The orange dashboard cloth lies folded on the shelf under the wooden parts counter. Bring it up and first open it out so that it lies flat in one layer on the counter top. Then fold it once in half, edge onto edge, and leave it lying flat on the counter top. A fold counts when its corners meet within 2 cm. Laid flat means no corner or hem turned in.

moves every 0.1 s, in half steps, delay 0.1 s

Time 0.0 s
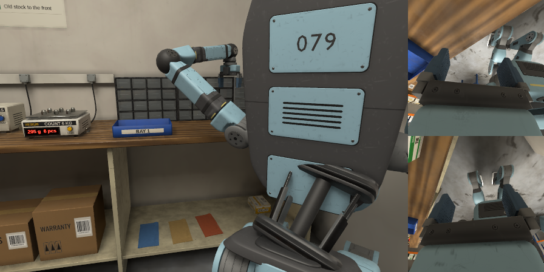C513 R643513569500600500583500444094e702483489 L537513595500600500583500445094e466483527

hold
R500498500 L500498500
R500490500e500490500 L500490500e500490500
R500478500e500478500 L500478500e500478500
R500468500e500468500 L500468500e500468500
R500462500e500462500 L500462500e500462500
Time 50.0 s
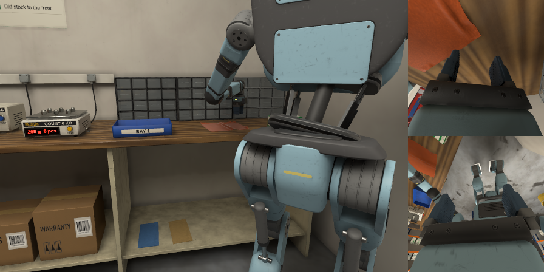C513 R643418569500600500583500444094e702388489 L560559669499600497550503587060e516522580

L471562517
L482548509
L493534504
L498520501500500500491
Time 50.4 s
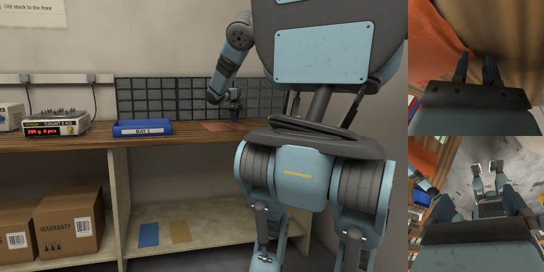C513 R643418569500600500583500444094e702388489 L554572672498600496549504587030e518522581

L498510496
L496506493500500500491
L494504492
L494504492500500500494
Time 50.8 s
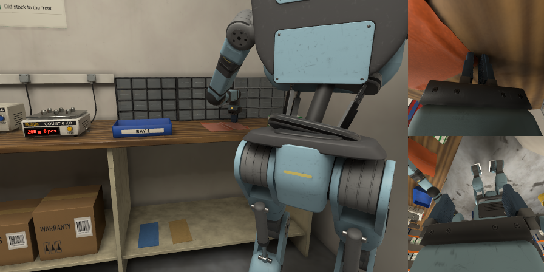C513 R643418569500600500583500445094e702388489 L554574672498600497549504587012e518523580

L494504488500500500494
L494504488
L495504491498500501495
L500504496
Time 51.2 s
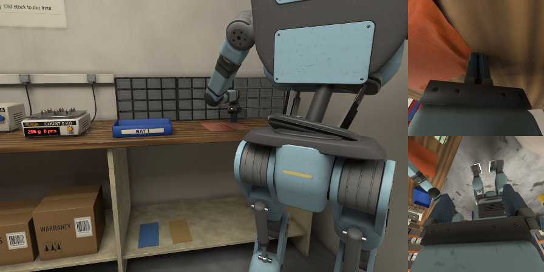C513 R643418569500600500583500444094e702388489 L553574669498600497549504587003e516524578

L502502499
L497498499
L482482496500506500500
L470468493502510499500
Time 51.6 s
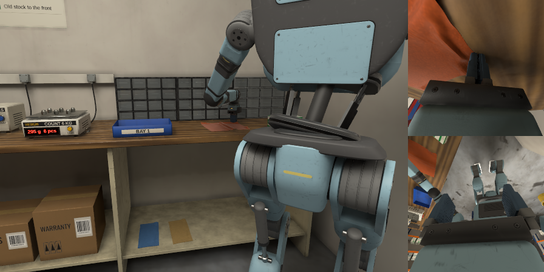C513 R643418569500600500583500445094e702388489 L552574669498600496549505587002e515524578

L475476495
L492492497500502500500
hold
hold
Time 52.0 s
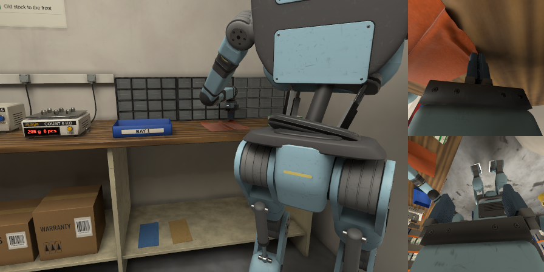C513 R643418569500600500583500444094e702388489 L548569668498600497553504584002e510523577

L487486497500506500500e480490501
L471468492500510500500
L455452487499514498500
L444442486499520498500
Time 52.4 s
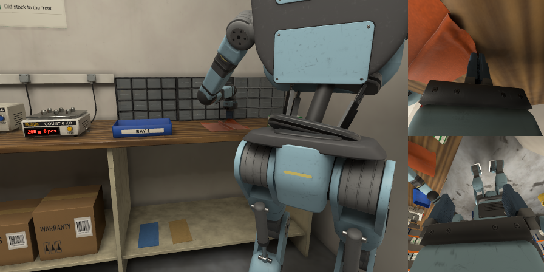C513 R643418569500600500583500445094e702388489 L545566667498600497557504582002e506521577

L435438486500522500500
L433446483502522499500
L427466481501524497500
L425490480499524498500
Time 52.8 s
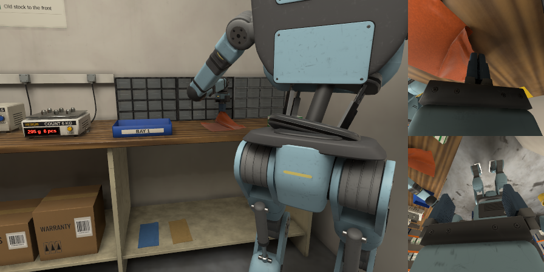C513 R643418569500600500583500445094e702388489 L531553664498600498569503572002e492516573

L426522482500524500500
L429546485502524499500
L434558485502522499500
L438560485502520499500
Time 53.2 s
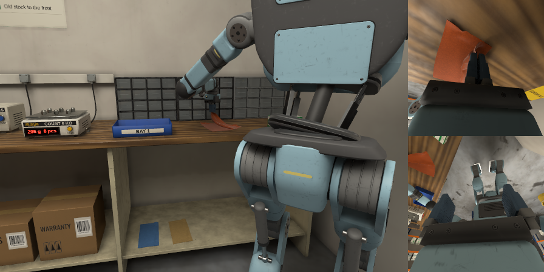C513 R643418569500600500583500445094e702388489 L515556660499600499581501558002e480513567

L451550487500516500500
L467534492500510500500
L483518497
L495506498500502500500
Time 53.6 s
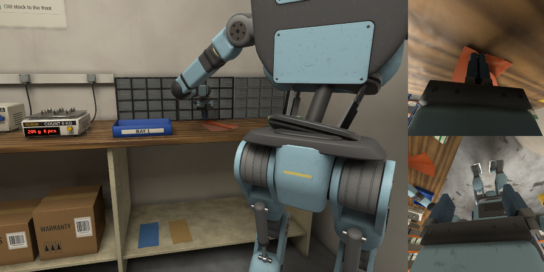C513 R643418569500600500583500445094e702388489 L504567657500600499588500548002e476513562

hold
L500500500
hold
L497502499500502500500
L488510499500506500500
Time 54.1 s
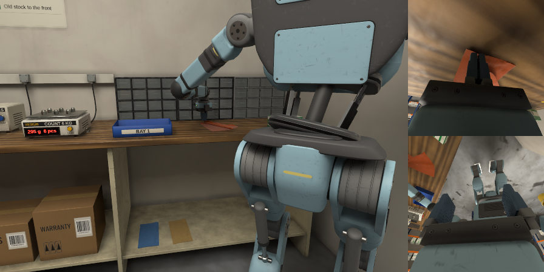C513 R643418569500600500583500445094e702388489 L503568657500600500588500547002e475513562

L481518498502510499500
L486524498
L490522498500502500528
L494512496
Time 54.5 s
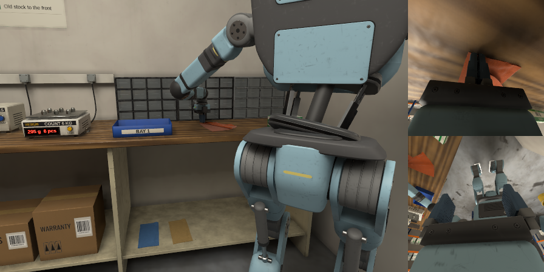C513 R643418569500600500583500444094e702388489 L500572657500600500590500543002e475513561

L491502496
L486500494
L482500491
L477498489
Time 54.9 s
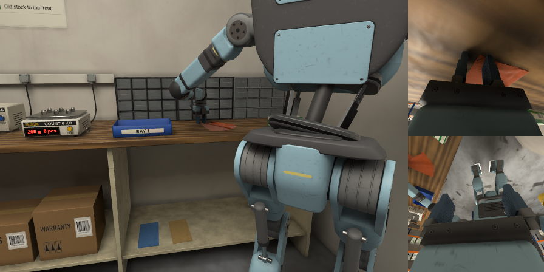C513 R643418569500600500583500445094e702388489 L498573656500600500591500542030e474513560

L476494488
L478486489
L489472488500500500540
L524454481
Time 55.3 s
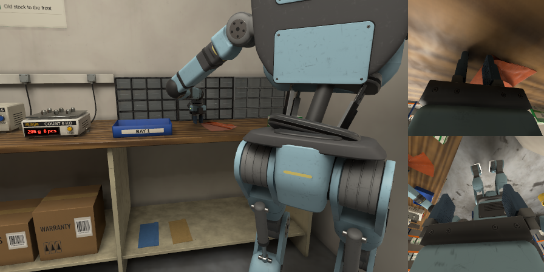C513 R643418569500600500583500444094e702388489 L493572653500600500591500542030e470511557

L561446473e483482493
L580458468
L587476464499502503500
L593488462498504501500
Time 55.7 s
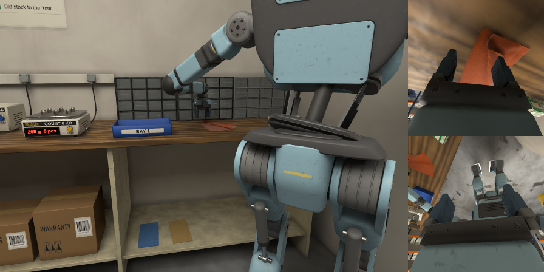C513 R643418569500600500583500445094e702388490 L503561648500600500591500542070e467508555

L594492463498504501500
L594494463498504501500
L594494463500504500500
L593492462500504500500
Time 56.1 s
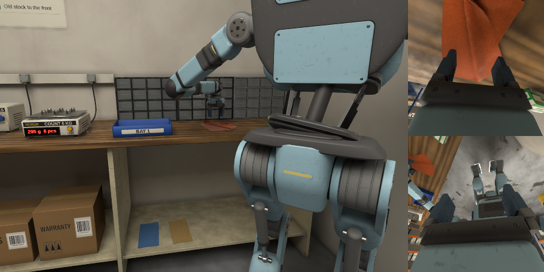C513 R643418569500600500583500445094e702388490 L524559639498600500592502540070e470512556

L593492462
L591494462498502501500
L586494465498504501500
L570494473
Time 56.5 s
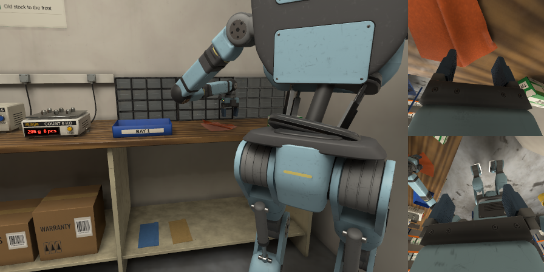C513 R643418569500600500583500444094e702388490 L544558631497600499593503538070e477518558

L546496481500502500500
L522498491
hold
hold
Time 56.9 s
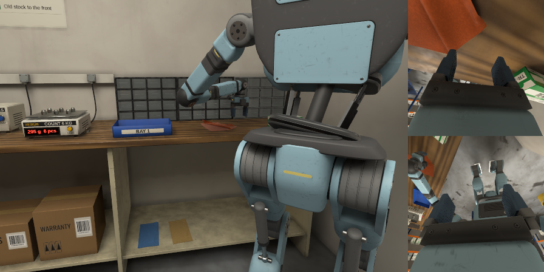C513 R643418569500600500583500445094e702388490 L555557626497600500593503536070e483522560

hold
L494536528498502501460
L489568553498504501500
L491572552498504501500
